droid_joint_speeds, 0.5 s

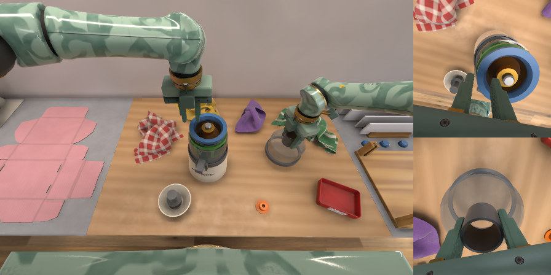R joints 89 44 -118 83 -109 69 -84, 492 -303 121, 0 0 -100, -97 -26 0, 47. L joints 100 18 -102 94 124 -96 104, 451 42 287, 0 0 -100, 1 -100 0, 25. Torso joints 414. Base. Head 0 54. Camera 115 -1 661, 58 0 -81, 0 -100 0

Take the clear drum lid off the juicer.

[-0.05, -0.01, 0.01, -0.04, -0.01, -0.05, 0.06, 0.66, 0.00, 0.00, 0.00, 0.00, 0.00, 0.00, 0.00, 0.77, 0.000, 0.000, 0.000, 0.000, 0.00, 0.00]
